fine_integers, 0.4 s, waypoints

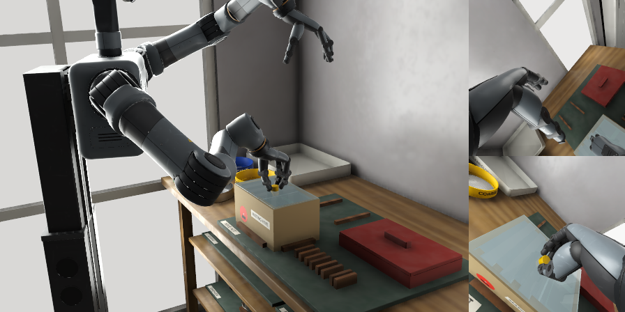R 479 -12 160, 4 2 -100, 87 49 5, 18, tips 17 29 123, 25 63 125, 6 64 125, -14 43 56. L 580 -9 519, 0 0 -100, -100 0 0, 96, tips 17 13 122, 29 -106 123, 6 -107 125, -18 -107 121. Base. Camera 218 -1350 659, 11 95 -29, 99 -12 -4
47854,-1207,15961,15761,26874,595,1780,1665,2890,12337,2494,6289,12494,560,6351,12483,-1360,4317,5594,58028,-943,51929,22214,-22208,-3,9600,1684,1265,12195,2906,-10598,12349,560,-10690,12459,-1799,-10703,12099,0,0,0

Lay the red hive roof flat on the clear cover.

50117,-3051,19601,15965,26737,637,3289,1659,2170,12338,2594,7189,12494,560,7082,12478,-1345,4006,6502,58018,-994,52017,22215,-22205,-1,9600,1684,1263,12196,2906,-10597,12349,560,-10689,12459,-1799,-10703,12099,43,0,-1
